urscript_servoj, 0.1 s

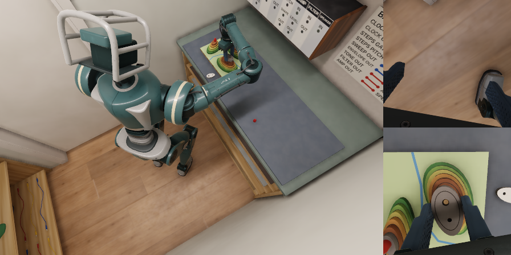R joints 93 46 -91 84 -92 100 156, 510 -297 909, -8 -15 -99, -88 47 0, 38. L joints 20 35 -114 48 -148 10 -102, 153 362 340, 0 1 -100, 0 -100 -1, 110. Torso joints 321. Base. Camera -278 -442 1773, 33 21 -92, 35 -93 -8
servoj([1.6219, 0.7982, -1.5911, 1.4709, -1.6036, 1.7490, 2.7244]) # right
rq_move(168) # right
servoj([0.3496, 0.6180, -1.9813, 0.8407, -2.5850, 0.1816, -1.7879]) # left
rq_move(0) # left
set_torso([0.321])
set_base([0.000, 0.000, 0.0000])

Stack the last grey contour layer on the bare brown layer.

servoj([1.6130, 0.7992, -1.5936, 1.4726, -1.6091, 1.7388, 2.7253]) # right
rq_move(196) # right
set_base([0.000, 0.000, 0.0002])
